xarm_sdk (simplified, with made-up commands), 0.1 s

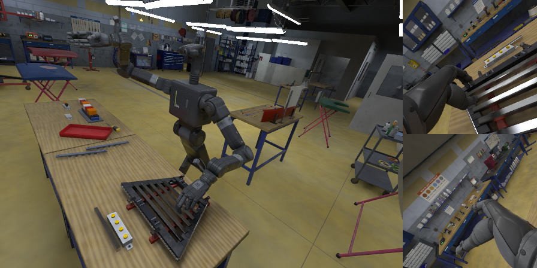R 553 -242 1531, 87 47 -11, 47 -88 -1, 96, tips 15 -12 123, 21 106 124, 4 106 125, -13 107 122, -28 104 102. L 435 500 964, 32 0 -95, -95 -3 -32, 25, tips 15 -27 125, 24 -67 126, 6 -67 126, -10 -40 66, -21 -39 60. Base. Camera 852 894 1587, -68 -60 -43, -70 70 15
right.set_servo_cartesian([553.1, -241.5, 1531.1, -174.6, -83.4, 22.9])
right.set_gripper_position(850)
right.move_thumb(14.9, -12.0, 123.1)
right.move_index(21.1, 105.7, 124.2)
right.move_middle(3.9, 106.3, 125.3)
right.move_ring(-12.6, 106.7, 121.6)
right.move_little(-28.2, 104.4, 102.2)
left.set_servo_cartesian([435.4, 499.8, 963.9, -161.5, -0.6, -88.3])
left.set_gripper_position(223)
left.move_thumb(15.0, -26.8, 124.5)
left.move_index(24.1, -67.0, 125.7)
left.move_middle(6.1, -67.0, 125.7)
left.move_ring(-9.8, -40.2, 66.4)
left.move_little(-21.4, -39.2, 59.5)
base.move(0.0, 0.0, 0.0)

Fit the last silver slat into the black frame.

right.set_servo_cartesian([553.1, -241.6, 1531.1, -174.3, -83.5, 22.6])
left.set_servo_cartesian([479.1, 454.9, 962.1, -160.1, -0.4, -89.0])
left.set_gripper_position(221)
left.move_thumb(15.1, -26.7, 124.5)
left.move_index(24.2, -67.0, 125.7)
left.move_ring(-10.3, -40.2, 66.4)
left.move_little(-20.8, -39.2, 59.7)
